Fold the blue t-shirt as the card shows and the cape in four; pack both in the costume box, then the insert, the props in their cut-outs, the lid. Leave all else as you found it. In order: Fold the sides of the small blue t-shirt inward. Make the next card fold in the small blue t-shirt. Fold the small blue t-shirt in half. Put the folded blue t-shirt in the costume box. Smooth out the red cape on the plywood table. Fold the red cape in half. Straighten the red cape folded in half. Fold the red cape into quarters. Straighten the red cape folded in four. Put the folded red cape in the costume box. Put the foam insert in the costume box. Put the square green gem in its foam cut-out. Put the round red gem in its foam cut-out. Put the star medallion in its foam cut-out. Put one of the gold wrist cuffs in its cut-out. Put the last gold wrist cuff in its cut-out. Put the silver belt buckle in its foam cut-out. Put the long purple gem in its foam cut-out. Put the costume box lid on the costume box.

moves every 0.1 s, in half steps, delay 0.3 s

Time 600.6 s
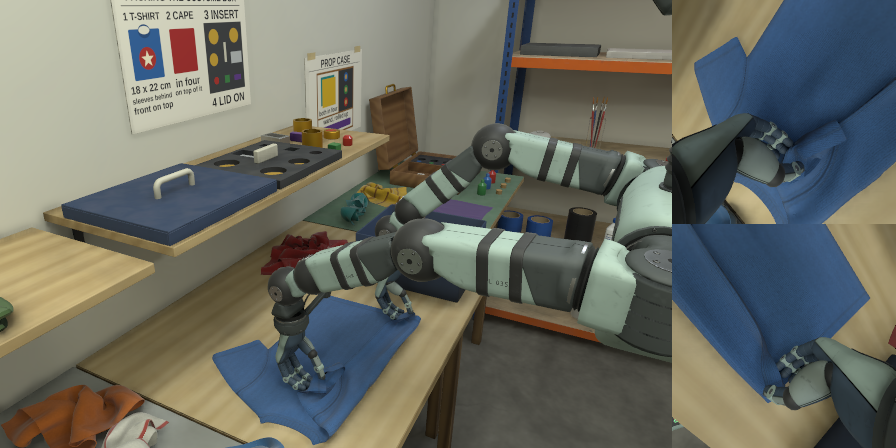C523 R539671511558574467435567535023t513522605i518557605m503557605r489557602e579570499 L489671452558574467565433464023t513478604i517443605m503443605r490443602e532587418

hold
R504498497502500502500 L505498497500500502500
R504498497503500505500 L507496494503500505500
R504496497506500511500 L509496494506500511500
R505494497509502514500 L509496494509500514500
R507492494512502520500 L511496494512500520500
R509492496515500525500 L513496493513498526500
R509494496516500527500 L515494493516498529500
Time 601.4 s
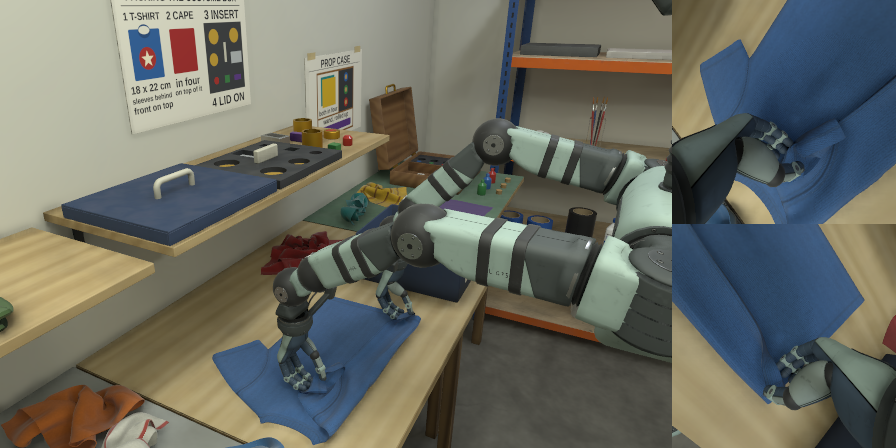C523 R539671510553580470430561538023t513522605i518557605m503557605r489557602e580565499 L490671452553580470569439461023t513478604i517443605m503443605r490443602e532578418

R509494496516500529500 L515494493516500529500
R509494496516500529500 L513496493516500529500e516464507
R507496494516500529500 L513498495516500529500
R505498497516502529500 L511498496516500529500
R505498497516502529500 L509498494516500529500
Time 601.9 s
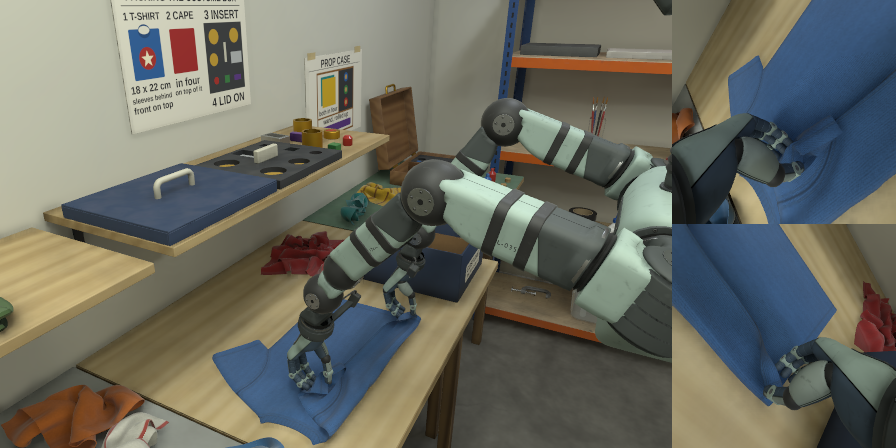C523 R540670510533593482419537545023t513522605i518557605m503557605r489557602e582557497 L492671451533593482581463455023t513478604i517443605m503443605r490443602e534565417

R505498497516500527500 L509498494516500527500
R505498497516500527500 L509500496516500527500
R505500497516500527500 L509502496516500527500
R505502497516500527500 L509502496514500528500
R505502497513500526500 L507502496513500526500
